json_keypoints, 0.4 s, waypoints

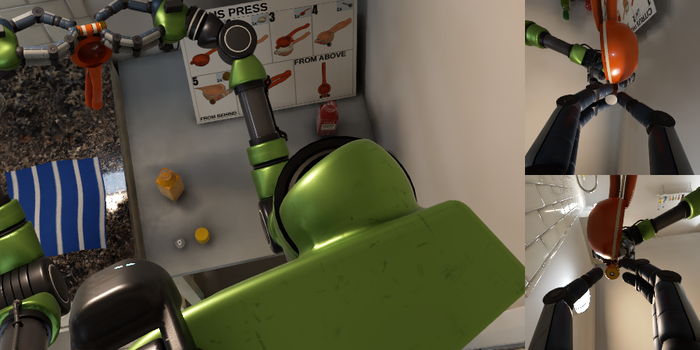R 634 -197 482, 30 92 27, -95 32 -3, 25, tips 0 -22 145, 12 20 146, -12 21 147. L 651 -137 501, -24 -94 -26, 97 -26 3, 5, tips 0 13 145, 12 -8 146, -12 -9 145. Base. Camera 8 -57 1347, 26 -20 -94, -61 -79 0
{"right": {"points": [597.8, -306.8, 450.4, 655.3, -204.2, 483.2, 612.4, -189.7, 481.8], "thumb": [0.0, -21.9, 145.4], "index": [11.5, 20.3, 146.3], "middle": [-11.5, 20.7, 146.7]}, "left": {"points": [680.4, -24.9, 532.3, 662.9, -140.3, 501.8, 639.3, -133.9, 501.1], "thumb": [0.0, 13.2, 144.6], "index": [11.5, -7.8, 146.2], "middle": [-11.5, -9.1, 145.5]}, "base": [0.0, 0.0, 0.000]}

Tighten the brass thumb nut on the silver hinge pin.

{"right": {"points": [600.6, -307.3, 451.4, 650.1, -201.8, 484.0, 621.5, -192.4, 483.1], "thumb": [0.0, -13.3, 145.4], "index": [11.5, 13.1, 146.4], "middle": [-11.5, 12.2, 146.7]}, "left": {"points": [680.4, -24.7, 532.7, 660.8, -139.5, 502.3, 641.4, -134.3, 501.7], "thumb": [0.0, -4.3, 136.9], "index": [11.5, 7.0, 139.6], "middle": [-11.5, 8.1, 137.0]}}
